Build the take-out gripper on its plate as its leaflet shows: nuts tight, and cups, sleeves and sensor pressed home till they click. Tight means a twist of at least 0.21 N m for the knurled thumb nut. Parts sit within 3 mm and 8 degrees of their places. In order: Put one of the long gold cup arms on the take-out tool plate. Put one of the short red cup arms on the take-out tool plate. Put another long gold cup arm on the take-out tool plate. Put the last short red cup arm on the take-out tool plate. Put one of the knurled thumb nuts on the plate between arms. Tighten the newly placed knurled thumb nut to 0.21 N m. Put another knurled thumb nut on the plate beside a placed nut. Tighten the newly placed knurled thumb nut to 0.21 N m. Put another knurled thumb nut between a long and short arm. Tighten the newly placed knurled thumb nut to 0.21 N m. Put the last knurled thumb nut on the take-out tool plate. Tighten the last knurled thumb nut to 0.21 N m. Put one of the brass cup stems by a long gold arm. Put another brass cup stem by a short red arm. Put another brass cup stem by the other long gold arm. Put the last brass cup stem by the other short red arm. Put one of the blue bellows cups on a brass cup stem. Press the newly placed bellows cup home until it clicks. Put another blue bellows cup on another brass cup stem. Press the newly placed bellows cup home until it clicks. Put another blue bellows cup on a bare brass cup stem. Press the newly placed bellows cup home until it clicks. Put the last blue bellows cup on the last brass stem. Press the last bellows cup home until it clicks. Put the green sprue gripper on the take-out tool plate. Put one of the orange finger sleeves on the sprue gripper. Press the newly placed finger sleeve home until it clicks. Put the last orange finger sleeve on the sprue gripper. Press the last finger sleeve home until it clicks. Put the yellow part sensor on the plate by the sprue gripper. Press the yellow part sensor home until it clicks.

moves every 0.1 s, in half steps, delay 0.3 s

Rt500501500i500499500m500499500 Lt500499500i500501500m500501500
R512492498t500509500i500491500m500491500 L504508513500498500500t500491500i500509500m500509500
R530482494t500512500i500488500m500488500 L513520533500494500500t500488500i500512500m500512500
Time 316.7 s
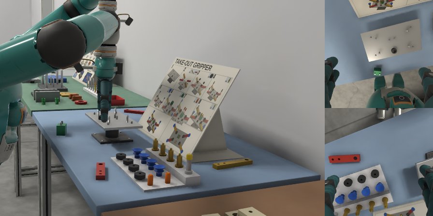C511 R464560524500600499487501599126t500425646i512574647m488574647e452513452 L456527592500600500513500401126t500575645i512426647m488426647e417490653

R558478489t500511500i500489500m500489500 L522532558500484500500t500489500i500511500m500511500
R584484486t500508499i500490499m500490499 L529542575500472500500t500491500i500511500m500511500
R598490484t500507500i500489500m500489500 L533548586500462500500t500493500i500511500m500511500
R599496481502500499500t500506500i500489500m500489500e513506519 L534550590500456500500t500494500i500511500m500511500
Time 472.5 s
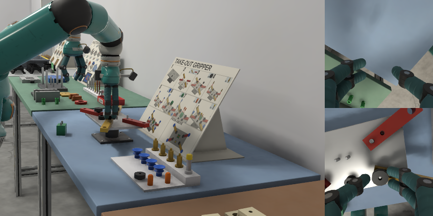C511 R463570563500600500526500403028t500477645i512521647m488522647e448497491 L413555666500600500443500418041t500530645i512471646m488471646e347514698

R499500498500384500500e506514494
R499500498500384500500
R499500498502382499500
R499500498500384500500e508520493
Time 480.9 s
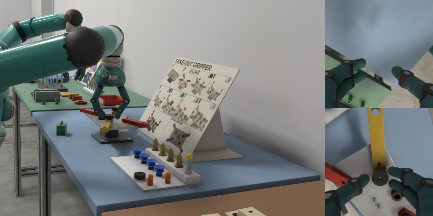C511 R463570562500600500400500493030t500476645i512523646m488523646e456516489 L413555666500600500443500418041t500530645i512471646m488471646e347514698

R498500501499392498500t500505499i500497500m500497500
R498500501500434500500t500502500m500499500
R500500500500486500500t500505498i500497499m500497499
R500500500500548500500t500513495i500491497m500491497e497490497
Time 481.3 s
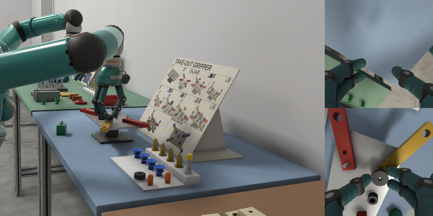C511 R463570563500600500439500420021t500481646i512519646m488519646e457519489 L413555666500600500443500418041t500530645i512471646m488471646e347514698

R499500498500592500500t500519492i500486495m500486495
R499500498501612502500t500515494i500489496m500489496e494484496
R499498498501616502500t500515494i500490497
R499498498500616500500t500517493i500489496m500489496
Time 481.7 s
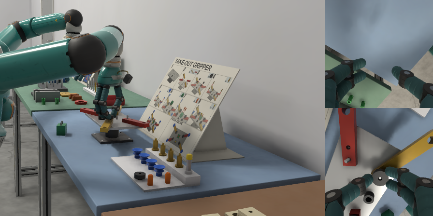C511 R463570563500600500435500424018t500483645i512517646m488518646e457519489 L413555666500600500443500418041t500530645i512471646m488471646e347514698

R499498498500618500500t500519491i500487495m500487495e493480498
R499498498500616500500t500520491i500486495m500486495
R497498499501616502500
R497498499501616502500e494486496
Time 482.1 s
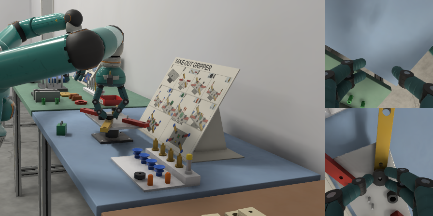C511 R463570562500600500400500509017t500483645i512517646m488517646e456515489 L413555666500600500443500418041t500530645i512471646m488471646e347514698

R497498499500618500500
R497498499500618500500e492478501
R498498501501616502500
R498498501501616502500
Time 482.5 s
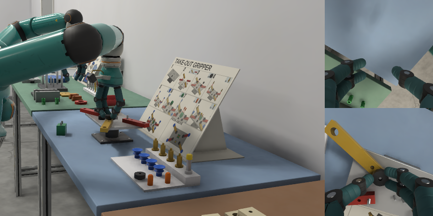C511 R463570562500600500433500574017t500483645i512517646m488517646e455513488 L413555666500600500443500418041t500530645i512471646m488471646e347514698

R498498501500616500500
R498498501500616500500e492480503
R499498503500616500500
R499498503500616500500
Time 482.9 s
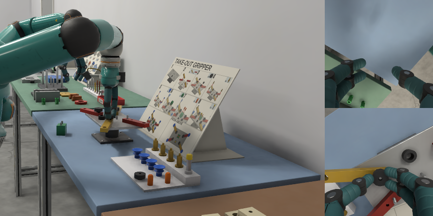C511 R463570562500600500513500599017t500483645i512517646m488517646e454510488 L413555666500600500443500418041t500530645i512471646m488471646e347514698

R499498503500616500500e492482503
R501498502501616502500
R501498502501618502500t500517493i500488496m500488496
R501498502500618500500t500513495i500491497m500491497e491478505
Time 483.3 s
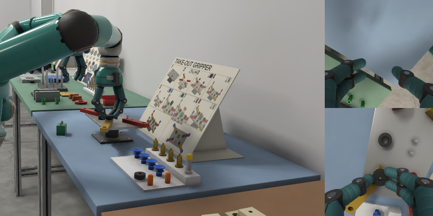C511 R462570562500600500589500547017t500483645i512517646m488517646e452505489 L413555666500600500443500418041t500530645i512471646m488471646e347514698

R501498502500614500500
R501498502500596500500
R501498502500574500500
R500498500500542500500t500516494i500489496m500489496
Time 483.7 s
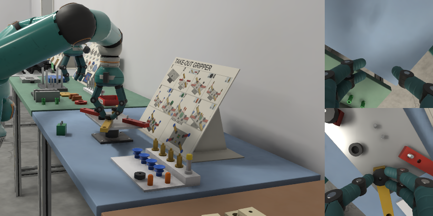C511 R462570562500600500596500473017t500483645i512517646m488517646e451503490 L413555666500600500443500418041t500530645i512471646m488471646e347514698

R500498500500516500500t500518492i500487495m500487495
Rt500520491i500486494m500485494
hold
Rt500519491
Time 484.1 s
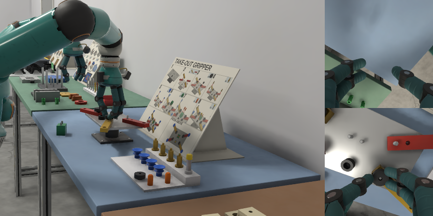C511 R462570563500600500576500435017t500483645i512517646m488517646e450501490 L413555666500600500443500418041t500530645i512471646m488471646e347514698

hold
R500496500
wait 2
R500496500500518500500e494488500
R500496500500534500500
R500496500500542500500
R500496500500544500500
